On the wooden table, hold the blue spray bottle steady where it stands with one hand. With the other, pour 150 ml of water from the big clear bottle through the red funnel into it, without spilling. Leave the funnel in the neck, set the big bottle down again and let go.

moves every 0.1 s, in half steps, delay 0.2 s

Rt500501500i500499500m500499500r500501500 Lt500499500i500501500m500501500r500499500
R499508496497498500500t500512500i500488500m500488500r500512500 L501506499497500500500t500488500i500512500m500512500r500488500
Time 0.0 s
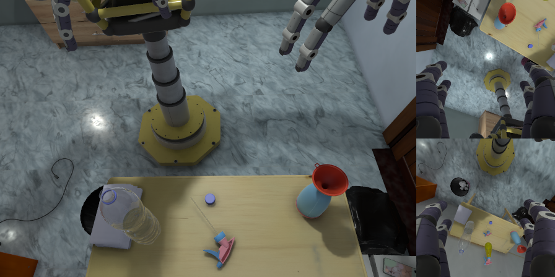C557 R440591397500600500590500544202t529383735i529616735m471616735r471384735e324528404 L567596376500600500410500457202t529617735i529383734m471383734r471617734e603521489

R498518489493494498500 L503518497496502501500i500512500m500512500r500488500
R497534479489490497500t500510499i500489499m500489499r500511499 L504534496491506502500t500490500i500511500m500511500r500489500
R493546469486486496500t500506499i500490499m500490499r500510499 L509548495487508504500t500494500i500511500m500511500r500489500
R491562460481482493500t500505500i500489500m500489500r500511500e464522490 L512562492480510505500t500495500i500511500m500511500r500489500
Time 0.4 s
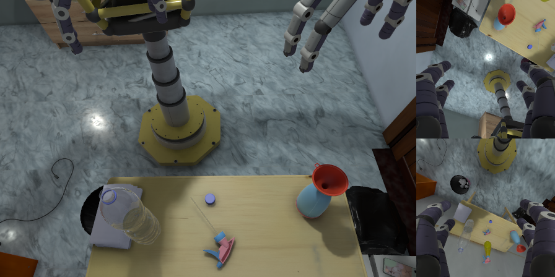C557 R440594395501600497589501546184t529395735i529605735m471605735r471395735e323529403 L567598376500600498409499458185t529606735i529395735m471395735r471605735e604522489

R488574451474480492500t500506500i500488500m500488500r500512500e448526490 L513576491474512504500t500494500i500511500m500511500r500489500
R487578450471478489500t500508500i500488500m500488500r500512500e438536488 L512580489474512504500t500493500i500511500m500511500r500489500
R487578447471478486500t500508500i500488500m500488500r500512500e431544487 L512580486471512504500t500492500i500511500m500511500r500489500
R486578445474478483500t500508500i500488500m500488500r500512500e424550488 L511578485471512504500t500492500i500511500m500511500r500489500
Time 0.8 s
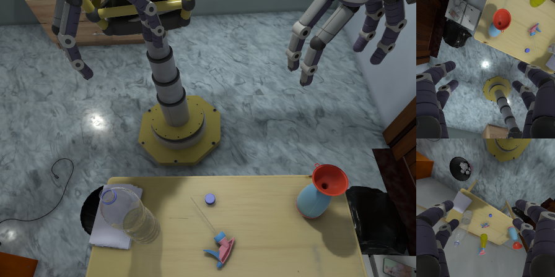C557 R438607385507598482582505557163t529402734i529591735m471591735r471409735e316534400 L570613374497599484406492466165t529598735i529408735m471408735r471592735e613531496

R486578445473480482500t500508500i500488500m500488500r500512500 L511576488473514503500t500492500i500511500m500511500r500489500
R486578443473484479500t500509500i500495500m500495500r500505500 L509574486472514501500t500491500i500512500m500512500r500488500
R486578443473486476500t500510500i500495500m500495500r500505500 L508574485472512501500t500491500i500505500m500505500r500495500
R486578443472488475500t500510500i500496500m500496500r500504500e415578496 L509572486472512501500t500491500i500505500m500505500r500495500
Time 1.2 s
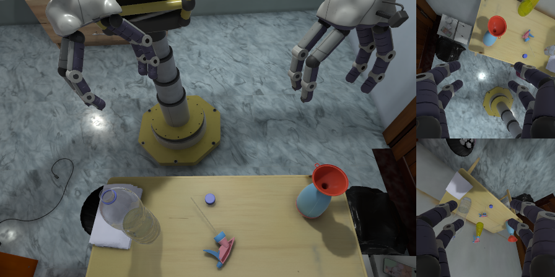C557 R437624372522591465572509568138t529413734i529577734m471577734r471423734e302544397 L572629370493594466404484477141t529587735i529421735m471421735r471579735e626546504

R486580443472492472500t500510500e419584497 L508572485472512501500t500491500
R490576444472498472500t500502500i500492500m500492500r500508500 L506568483470510500500t500499500i500506500m500506500r500494500
R491570446473502470500t500512500i500477499m500477499r500523499 L507566481472510499500t500489500i500521499m500522499r500479499
R492562453475506472500t500499500i500499500m500499500r500501500 L504562483475510499500t500497500i500499500m500499500r500501500
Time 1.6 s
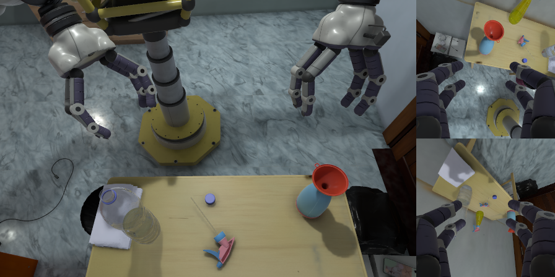C557 R435640359540577450569510572121t529426734i529573734m471573734r471427734e286561395 L573643365488585448403480490123t529576735i529427735m471427735r471573735e637567512

R495550462479510476500t500501500i500507500m500507500r500493500 L505550485477508499500t500491500i500506500m500506500r500494500
R497542467480512481500 L503544489479506498500t500502499i500489500m500488500r500511500
R499536472482512484500 L501540486479506498500
R499534472482514484500 L499540484482506498500t500503500m500493500
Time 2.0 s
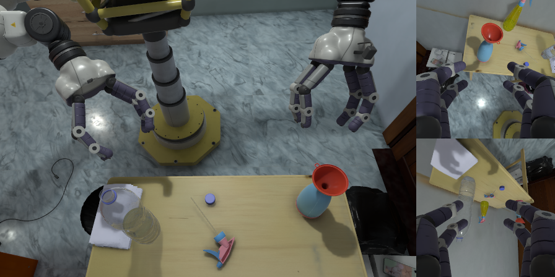C557 R434651349550559437574509567115t529428734i529569734m471569734r471431734e277581393 L574654361485575435402481500109t529569735i529435735m471435735r471565735e644593518

R499532472482514484500 L502538485482504498500e492642512
R501534472481516482500 L502544485479504498500e483642520
R502536469478520482500 L501548480473506497500e474644531
R505538466477526480500 L501552477472506496500e468640537
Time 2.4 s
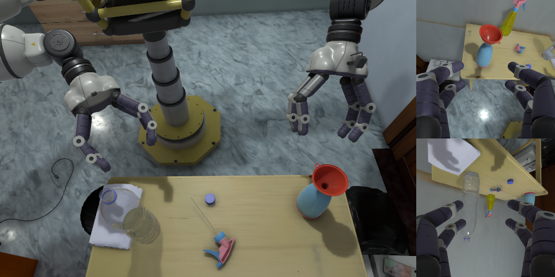C557 R434657343550545426581508559119t529428734i529572734m471572734r471428734e277596389 L574662357483565426402483507118t529572735i529429734m471428735r471571734e644624521

R505534466475528482500 L501550477469506496500e462628542
R504530469474528483500 L498544477469506496500e460614539
R506528473472528484500 L498546477471504494500e458606538
R507524475475526487500 L498542477472504496500
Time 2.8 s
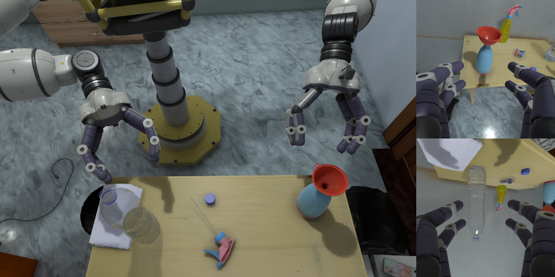C557 R435664335540527413590504543119t529428734i529572734m471572734r471428734e286615383 L574672352481550416402489516118t529572735i529428734m471428735r471571734e639650528

R507520478479524489500 L495532480475504496500
R505516482481522491500e572548484 L497526484478502496500
R506512486483518494500e564538488 L498524486482502498500
R505508490488514495500 L498518489487502498500
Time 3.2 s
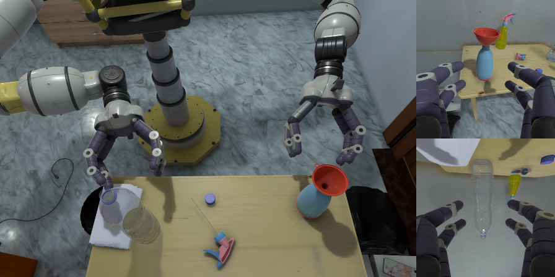C557 R435667330526509404596501527119t529428734i529572734m471572734r471428734e301631379 L573678347480534408402496520118t529572735i529428734m471428735r471571734e631668533

R502508493492510497500 L498512491490500498500
R500504494496506498500 L499506496494500500500
hold
R500498500500502500500
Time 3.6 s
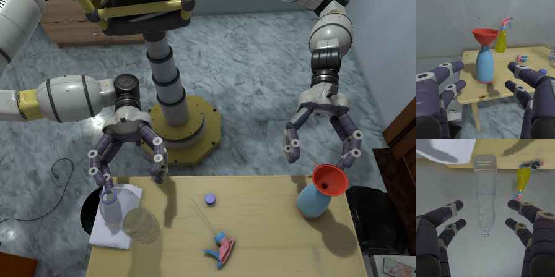C557 R435669328518500402598500518119t529428734i529572734m471572734r471428734e311638377 L573681344480526406402500521118t529572735i529428734m471428735r471571734e626677535

R499500499 L500500500
hold
hold
R501500489t500505500i500495500m500495500r500505500 L498502489t500495500i500505500m500505500r500495500
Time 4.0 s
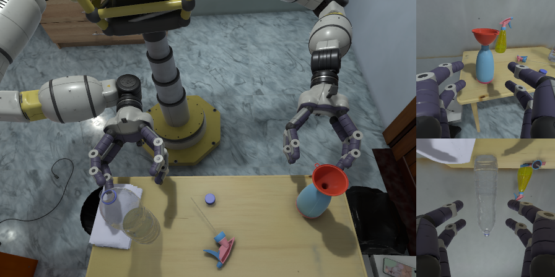C557 R436668328517500401599500517119t529428734i529572734m471572734r471428734e312638377 L573682345479526406402500521118t529572735i529428734m471428735r471571734e625677535

R504502475 L496508474
R508502455t500505500i500495500m500495500r500505500e499490499 L492514456t500495500i500505500m500505500r500495500
R511502444t500505500i500495500m500495500r500505500e500486497 L490516444t500495500i500505500m500505500r500495500
R512502433t500501500i500499500m500499500r500501500e496488498 L488518436t500495500i500505500m500505500r500495500
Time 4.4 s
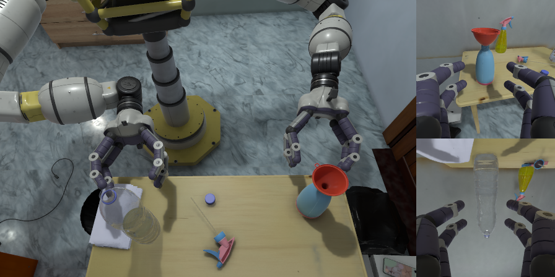C557 R436669324516500401599500516110t529432734i529568734m471568734r471432734e312638377 L572683341479526406402500521110t529568735i529432734m471432735r471568734e625679532

R512504427t500503500i500495500m500495500r500505500e499490499 L487522429t500495500i500505500m500505500r500495500
R512502430t500502500i500497500m500497500r500503500e497484497 L487522429t500495500i500505500m500505500r500495500
R512500438t500503500i500496500m500496500r500504500e497484497 L489520437t500495500i500505500m500505500r500495500
R509500454t500501500i500499500m500499500r500501500e496488498 L491514454t500495500i500505500m500505500r500495500
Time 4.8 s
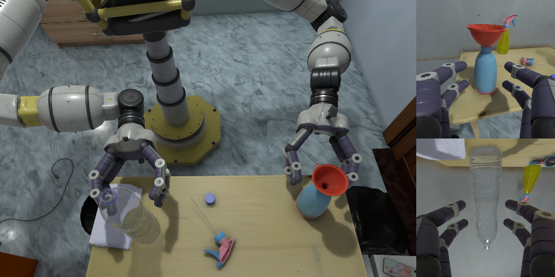C557 R439669310515500401599500515103t529435735i529564734m471564734r471436734e313637376 L570687327479526406402500522099t529562735i529438734m471437735r471562734e622685519

R507500469 L493510469t500495500i500505500m500505500r500495500
R504498486 L497504484t500495500i500505500m500505500r500495500
Lt500495500i500505500m500505500r500495500
Lt500495500i500505500m500505500r500495500
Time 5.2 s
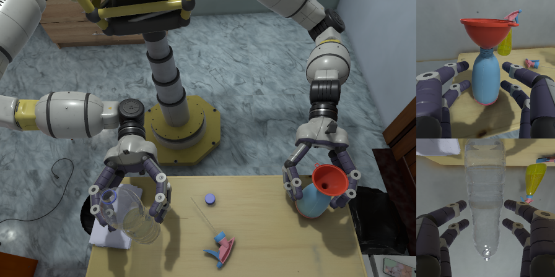C557 R441669301516500401599500516100t529437735i529562734m471562734r471438734e315635376 L568689317479526406402500522087t529556735i529443735m471443735r471557734e619689508

Lt500494500i500505500m500505500r500495500
Lt500494500i500505500m500505500r500495500
Lt500494500i500505500m500500499r500501500
Lt500494500i500505500r500501500
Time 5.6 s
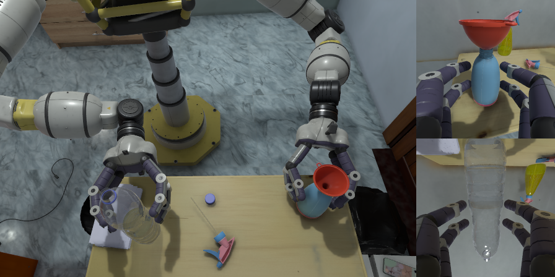C557 R440669300517500401599500517100t529437735i529562734m471562734r471438734e314635376 L568689317479526406402500521074t529549735i529449735m471447735r471552735e619689508

Lt500494500i500505500
Lt500494500i500505500
Rt500503500i500497500m500497500r500503500 Lt500494500i500505500
Rt500505500i500495500m500495500r500505500 Lt500500499i500505500m500500501
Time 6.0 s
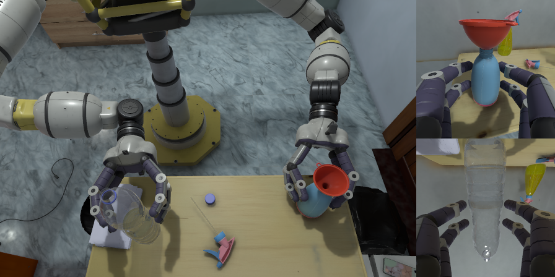C557 R441669300517500401599500517100t529437735i529562734m471562734r471438734e314635376 L568689317479526406402500521061t529541735i529455735m471447734r471553735e619689508

Rt500505500 Li500501500
Rt500505500i500495500m500495500r500505500 Lt500495499i500504499m500504500r500495499
Rt500505500i500495500m500495500r500505500 Lt500492499i500505499m500507499r500493499
Rt500505500i500495500m500495500r500505500 Lm500506499
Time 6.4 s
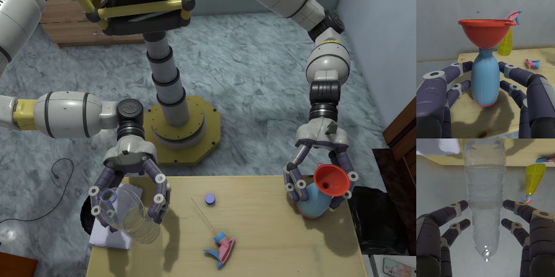C557 R441669300517500401599500517091t529442735i529558734m471558734r471442734e314635376 L568689317479526406402500521058t530541734i529458735m471446735r471553735e619689508

Rt500505500i500495500m500495500r500505500 Lt500495499
Rt500505500i500495500m500495500r500505500 Li500506499m500506499
Rt500501500i500501500m500495500r500505500
Ri500501500m500501500r500505500
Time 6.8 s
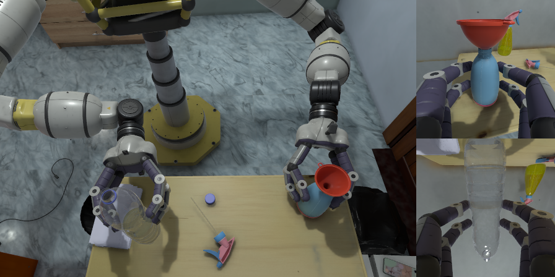C557 R441669300517500401599500517081t529447735i529554734m471553734r471447734e314635376 L568689317479526406402500521055t530538735i529458735m471447735r471550734e619689508

Rt500502500i500498500m500498500r500501500
Rt500508498i500489498m500490498r500508498
Rt500513497i500481496m500481496r500516496
Rt500515496i500477495m500478495r500521495
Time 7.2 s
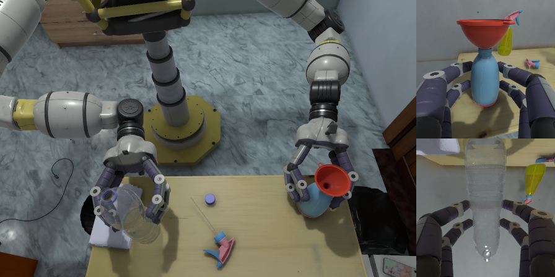C557 R441669301517500401599500517080t529448735i529554735m471552735r471450735e314635376 L568689317479526406402500521055t530538735i529458735m471447735r471550734e619689508

Rt500514497i500479496
hold
hold
hold
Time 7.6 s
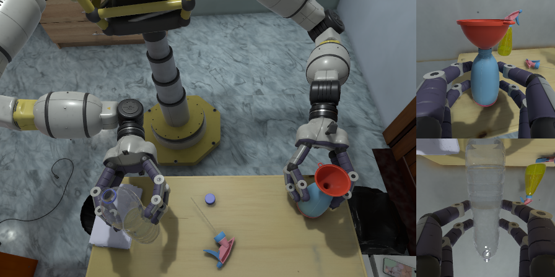C557 R441669300517500401599500517073t529452734i529550734m471548734r471453734e314635376 L568689317479526406402500521055t530538735i529458735m471447735r471550734e619689508

R501490501
R506478500
R517464501
R533454500498500504500e526474490
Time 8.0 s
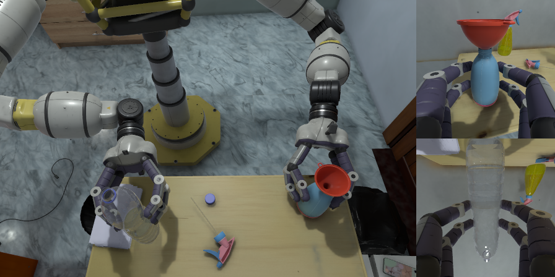C557 R441669301517501401599500517071t530452734i529549734m471547733r471454733e314635376 L568689317479526406402500521055t530538735i529458735m471447734r471550734e619689508

R551452500497498511500t500513497i500482496m500482496r500519496e546462485
R564454499496496517500e556456484
R574462501496496525500e563460486
R575470502493496531500e567458488
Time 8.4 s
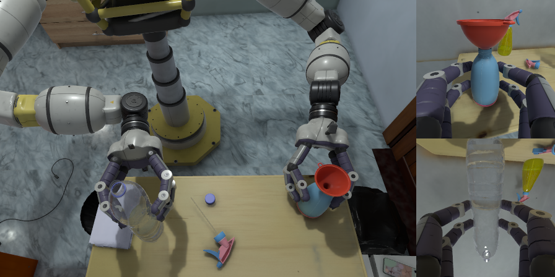C557 R449660300518500402598506518070t530453734i529549734m471547733r471454733e319630374 L568689317479526406402500521055t530538735i529458735m471447735r471550734e618690508

R575476502493494534500e567454491
R571482501494494535500e564454493
R568482501494494535500e561454496
R568486501494494535500e558458499
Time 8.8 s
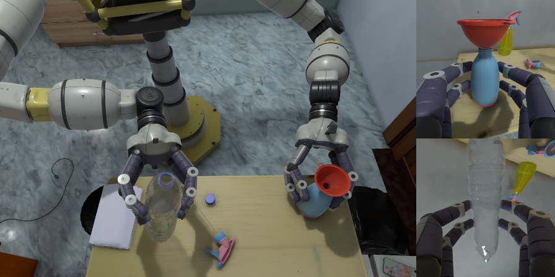C557 R465655301521500402594529520070t530453734i529549734m471547733r471455734e333621371 L568689317480526406402500521055t530538735i529458735m471447734r471550734e618690508

R566486502493492534500e559454500
R566490502493492536500e559454503 Le503502500
R564494502493494536500e555460504
R564482499491494535500e558456507
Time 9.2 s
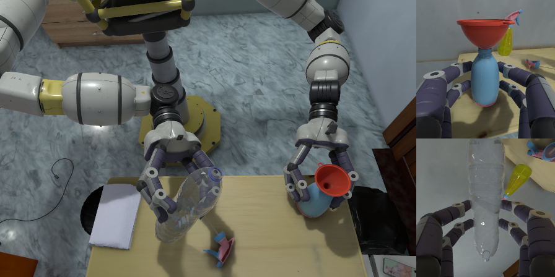C557 R479652301524499403583552520070t530453734i529549734m471547733r471455733e347612371 L568690317479526406402500521055t530538735i529458735m471447734r471550734e618690508

R561496502494494535500e556460508 Le501498501
R561496502491494535500e556460511
R559500503493494536500e555466513
R561490502490494536500e557460516
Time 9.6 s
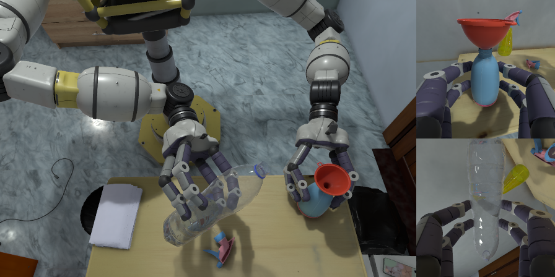C557 R493651301528499404567572519070t530454734i529549734m471547733r471455733e361604373 L568690317479526406402500521054t530538735i529459735m471447734r471550734e618689508

R557494500491494535500t499511498i500480496m500481496e556462517
R552500501491494532500
R545498499491496529500
R542498502493496528500
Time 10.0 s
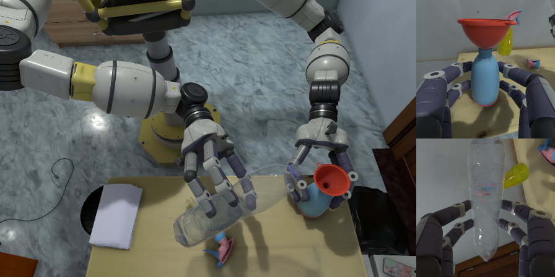C557 R506650301531499405547587514070t530454734i529550734m471547734r471455733e373598376 L568689317479526406402500521054t530538735i529459735m471447734r471550734e618690508

R540500502494496527500
R533500500495498524500
R527500500495498521500
R524500500495498518500e519502507
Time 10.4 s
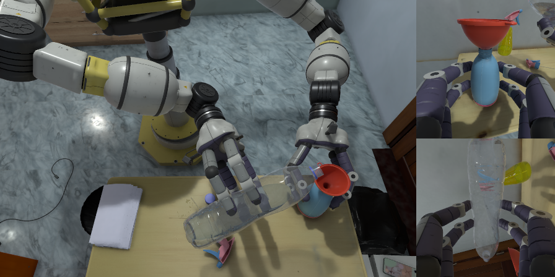C557 R515651301533499406530595510070t529454734i529550734m471548734r471455733e382595379 L568689317479526406402500521054t530538735i529459735m471447734r471550734e618689508

R521500502496498514500e510512502
R517502501497500511500e506518500
R513500499495500510500e504520499
R508500500497498508500e499522496
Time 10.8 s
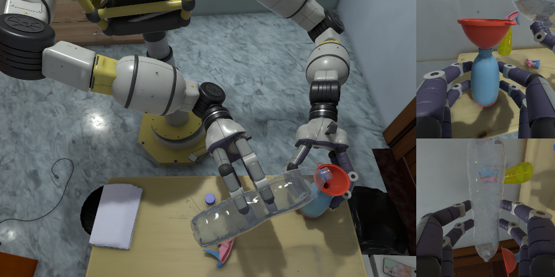C557 R520651301533500406520598507070t529454734i529550734m471548734r471455733e387595381 L568689317479526406402500521054t530538735i529459735m471447734r471550734e618690508

hold
R501498501t500514497i500476495m500477495r500521495
hold
hold
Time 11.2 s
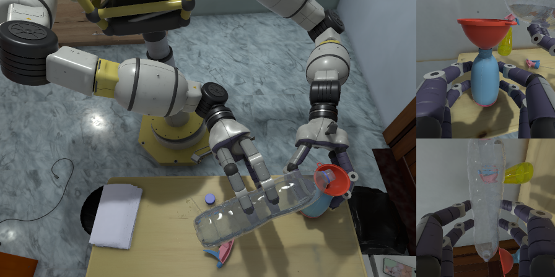C557 R522652301534500406516599506070t529454734i529550734m471548734r471455733e387599380 L568689317479526406402500521054t530538735i529459735m471447734r471550734e619689508

hold
R500498500497500503500
hold
hold
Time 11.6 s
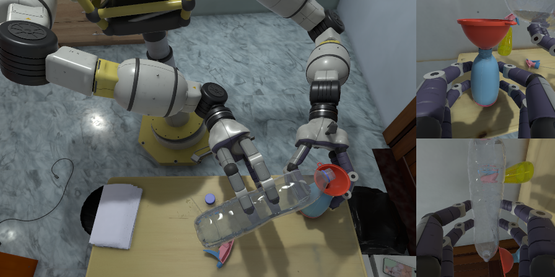C557 R522652301534500406516599506069t530455734i529550734m471548734r471456733e387599380 L568689317479526406402500521054t530538735i529459735m471447734r471550734e619689508

hold
hold
R499496501500500503500
hold
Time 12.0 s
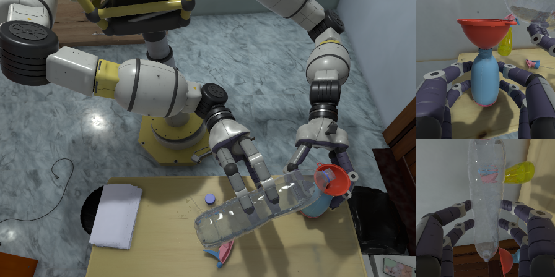C557 R522652301534499406516599505069t530455734i529550734m471548734r471456733e387600380 L568689317479526406402500521054t530538735i529459735m471447734r471550734e619689508

hold
hold
hold
R500498500
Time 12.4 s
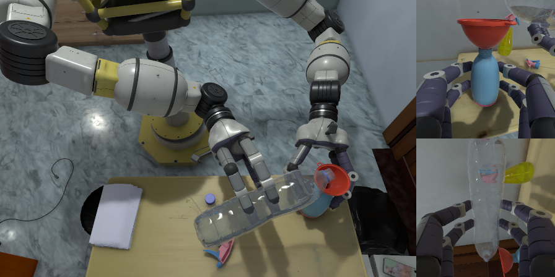C557 R522652301534500406515599506069t530455734i529550734m471548734r471456733e387599380 L568689317479526406402500521054t530538735i529459735m471447734r471550734e619689508

hold
hold
hold
hold
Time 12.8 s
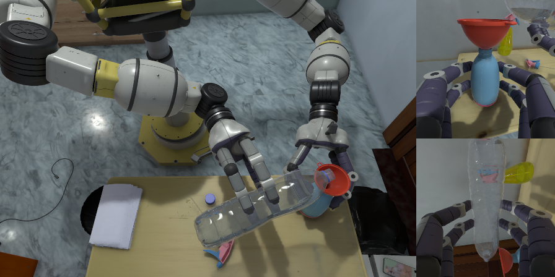C557 R522652301534500406516599506069t530455734i529550734m471548734r471456733e387599380 L568689317479526406402500521054t530538735i529459735m471447734r471550734e619689508

R500496500
R500496500498500504500
hold
R500496500498500504500
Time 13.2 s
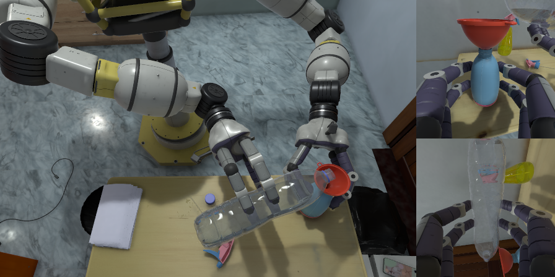C557 R522652301534500406516599506069t530455734i529550734m471548734r471456733e387599380 L568689317479526406402500521054t530538735i529459735m471447734r471550734e619689508

R500494500498500504500
R499494499497500506500
R500494500498500507500
R501494499498500507500
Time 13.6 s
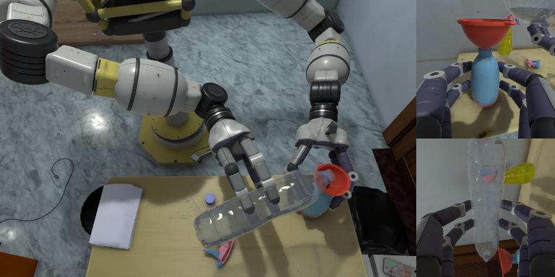C557 R522651301534500406514599505069t530455734i529550734m471548734r471456733e387599381 L568689317479526406402500521054t530538735i529459735m471447734r471550734e619689508

hold
R500494500497500506500
R499494499498500507500
R500492500498500507500
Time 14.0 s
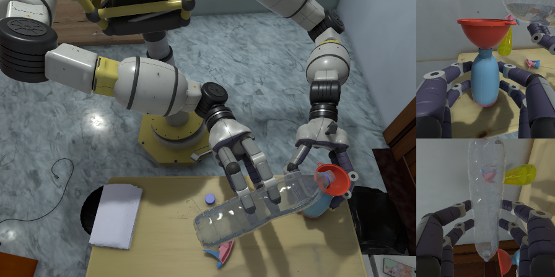C557 R522651301534500406511599504069t530455734i529550734m471548734r471456733e388598381 L568689317479526406402500521054t530538735i529459735m471447734r471550734e619689508

R501494499498500507500
R501494499497500506500
R501492499497500506500
R500492500498500507500e493510495
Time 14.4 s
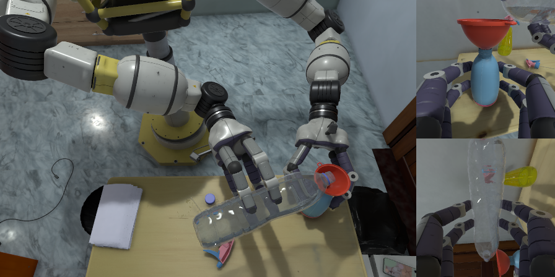C557 R522650300534500406506600503069t530455734i529550734m471548734r471456733e388596381 L568689317479526406402500521054t530538735i529459735m471447734r471550734e619689508

R500494500498500507500e488520492
R499496499497500506500e492520494
R499496499e499506499
R499494499497500503500
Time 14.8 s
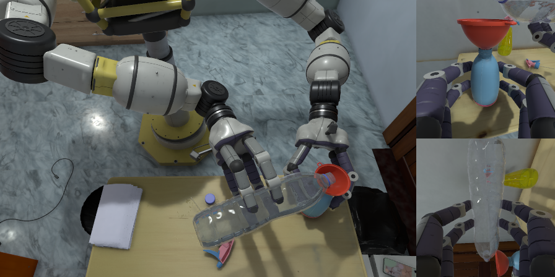C557 R522649300534501406502600502069t530455734i529550734m471548734r471456733e387598380 L568689317479526406402500521054t530538735i529459735m471447734r471550734e619689508

hold
R500494500500500503500
hold
R500496500499500501500
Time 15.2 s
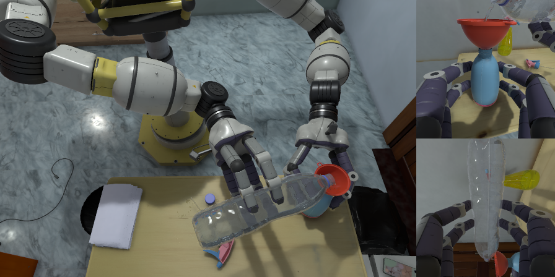C557 R522649300534500406501600500069t529455734i529550734m471548734r471456733e387598380 L568689317479526406402500521054t530538735i529459735m471447734r471550734e619690508

hold
hold
hold
hold
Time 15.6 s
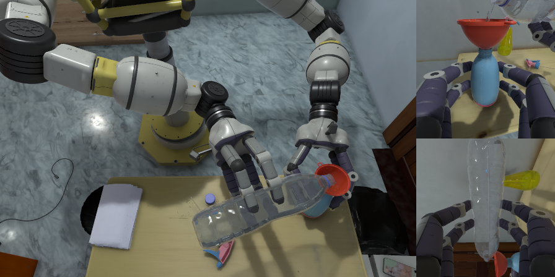C557 R522649300534500406500600500069t529455734i529550734m471548734r471456733e387598380 L568689317479526406402500521054t530538735i529459735m471447734r471550734e619690508

hold
hold
R500496500
hold
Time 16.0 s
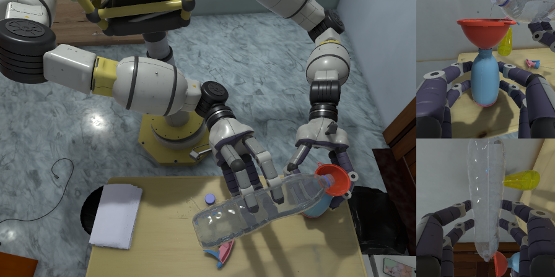C557 R522649300534500406500600500069t529455734i529550734m471548734r471456733e387598380 L568689317479526406402500521054t530538735i529459735m471447734r471550734e619690508

hold
hold
hold
hold
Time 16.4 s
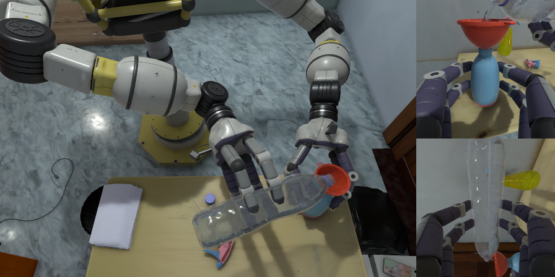C557 R522648300534500406500600500069t529455734i529550734m471548734r471456733e387598380 L568689317479526406402500521054t530538735i529459735m471447734r471550734e619690508

hold
hold
hold
hold
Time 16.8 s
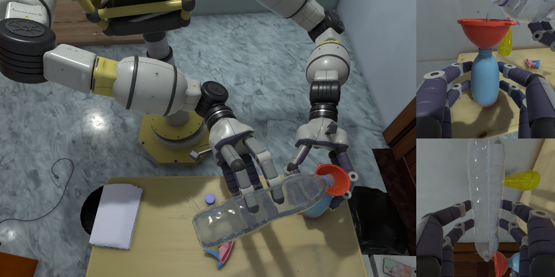C557 R522648300534500406500600500069t529455734i529550734m471548734r471456733e387598380 L568689317479526406402500521054t530538735i529459735m471447734r471550734e619690508

hold
hold
hold
hold
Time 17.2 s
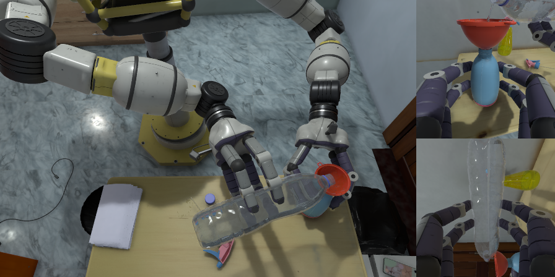C557 R522648300534500406500600500069t529455734i529550734m471548734r471456733e387598380 L568689317479526406402500521054t530538735i529459735m471447734r471550734e619690508

hold
hold
hold
hold
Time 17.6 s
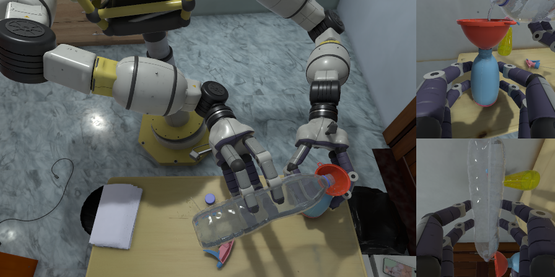C557 R522648300534500406500600500069t529455734i529550734m471548734r471456733e387598380 L568689317479526406402500521054t530538735i529459735m471447734r471550734e619690508

hold
hold
R500496500
hold
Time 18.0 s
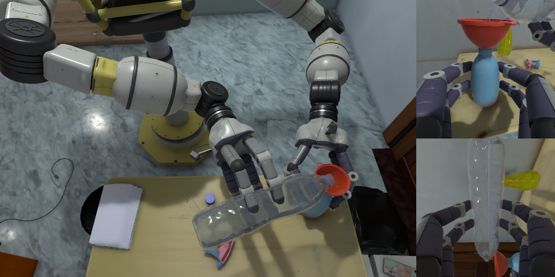C557 R522648300534500406500600500069t529455734i529550734m471548734r471456733e387598380 L568689317479526406402500521054t530538735i529459735m471447734r471550734e619690508

hold
hold
hold
hold
